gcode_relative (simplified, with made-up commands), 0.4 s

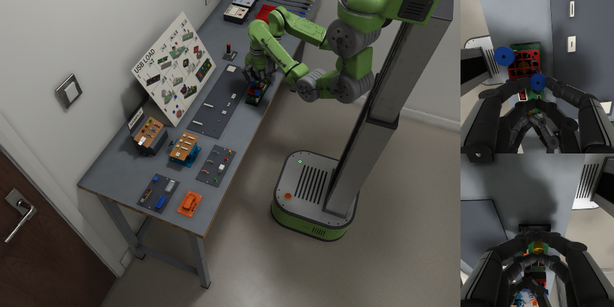R 391 -72 903, 2 36 -93, -100 3 -1, 0, tips 18 -7 146, 18 6 146, -18 6 144, -18 -8 144. L 418 11 930, 0 0 -100, 98 -18 0, 16, tips 19 17 146, 18 -16 146, -18 -6 145, -18 3 145. Base. Camera 87 1127 1997, 22 -54 -81, -93 -37 -1

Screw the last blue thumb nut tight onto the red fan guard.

T1 M100 (middle) 0.0 -1.4 0.4
T2 G91 G1 X-0.3 Y0.6 Z0.6 A0.0 B-0.1 C-2.1 S1.3
